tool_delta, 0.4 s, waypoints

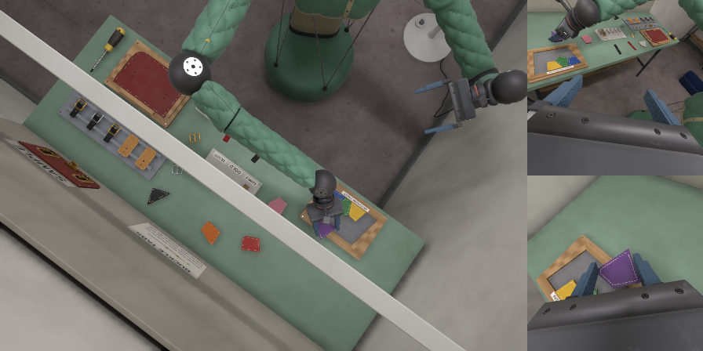R 229 1172 -97, 19 66 -72, -97 0 -26, 62. L 479 964 263, -83 54 -16, -24 -7 97, 110. Base. Camera 1259, 1 100 8, 100 -1 0

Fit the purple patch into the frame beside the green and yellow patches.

R491423523487500511492 L500500500500500500500 B500500500
